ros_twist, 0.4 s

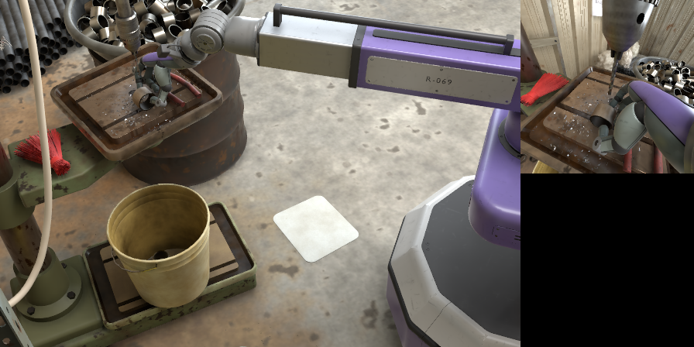R 831 125 577, 24 43 -87, 88 -48 0, 20, tips 17 21 105, 17 75 105, 7 37 87, -9 31 78, -18 33 71. Camera 122 1078 1479, 31 -64 -70, -93 -37 -7

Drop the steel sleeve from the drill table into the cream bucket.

twist: {linear: {x: 0.003, y: 0.003, z: -0.002}, angular: {x: 0.00, y: 0.00, z: 0.00}}
gripper: {position: 0.011}
thumb: {thumb_x: 0.003, thumb_y: 0.009, thumb_z: -0.002}
index: {index_x: 0.002, index_y: -0.015, index_z: 0.002}
middle: {middle_x: 0.000, middle_y: 0.000, middle_z: 0.000}
ring: {ring_x: 0.000, ring_y: 0.000, ring_z: 0.000}
little: {little_x: 0.000, little_y: 0.000, little_z: 0.000}
